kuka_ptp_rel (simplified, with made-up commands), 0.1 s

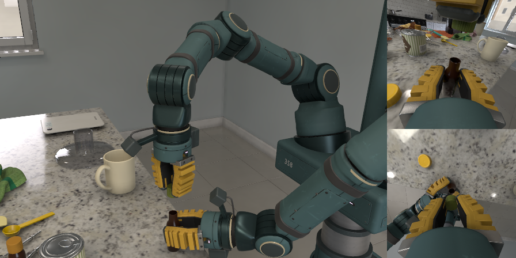R joints -9 62 35 64 -49 78 -152, 628 72 149, 0 0 -100, 36 -93 0, 17. L joints 24 56 18 113 128 51 -16, 627 73 50, 76 -64 -14, -65 -76 0, 24. Torso joints 151. Camera 851 638 500, -40 -84 -36, -91 42 1

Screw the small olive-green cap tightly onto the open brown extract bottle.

R: GRIP(6.2)
L: GRIP(4.9)
